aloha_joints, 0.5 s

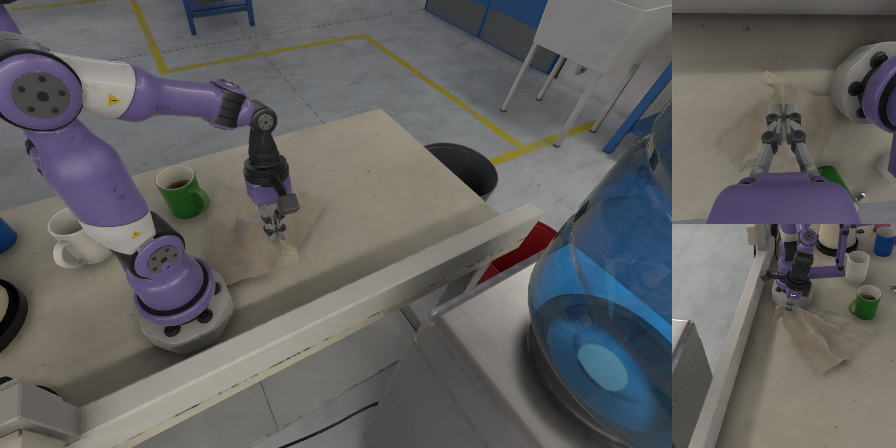R joints -9 -9 134 22 62 -89, 179 -29 114, -12 -20 -97, -98 20 8, 2. Camera -4 -369 585, 45 46 -76, 74 -67 4
[-0.149, -0.153, 2.343, 0.379, 1.075, -1.552, 0.03]

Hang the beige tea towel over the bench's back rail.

[0.086, -0.131, 2.142, 0.919, 1.047, -2.262, 0.00]
